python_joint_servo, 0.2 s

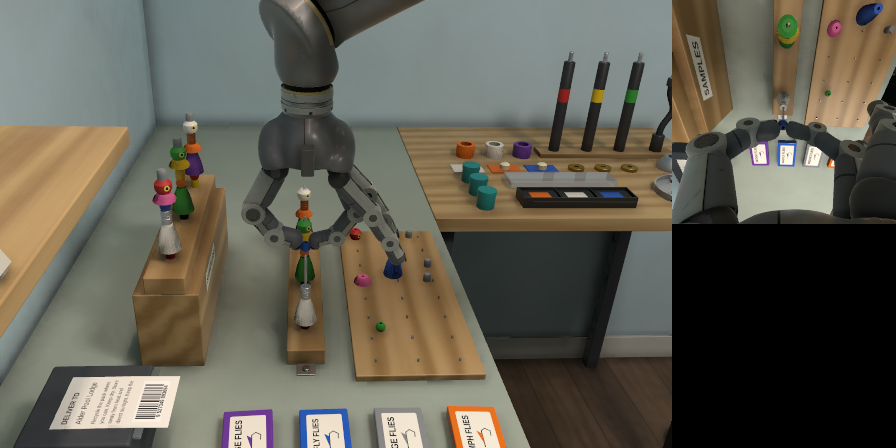R joints -54 47 -56 96 23 73 124, 614 152 141, 0 0 -100, -94 -35 0, 7, tips 0 -17 158, 30 111 167, 0 13 160, -30 111 168. Torso joints 734. Camera 370 827 538, 26 -85 -45, -95 -30 2
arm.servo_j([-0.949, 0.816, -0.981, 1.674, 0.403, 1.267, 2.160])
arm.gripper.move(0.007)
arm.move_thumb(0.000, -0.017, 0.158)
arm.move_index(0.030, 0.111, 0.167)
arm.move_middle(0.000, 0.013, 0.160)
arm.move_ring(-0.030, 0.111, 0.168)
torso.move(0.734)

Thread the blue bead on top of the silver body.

arm.servo_j([-0.947, 0.823, -0.975, 1.683, 0.417, 1.251, 2.158])
arm.gripper.move(0.000)
arm.move_thumb(0.000, -0.015, 0.156)
arm.move_index(0.030, 0.110, 0.168)
arm.move_middle(0.000, 0.009, 0.159)
arm.move_ring(-0.030, 0.110, 0.167)
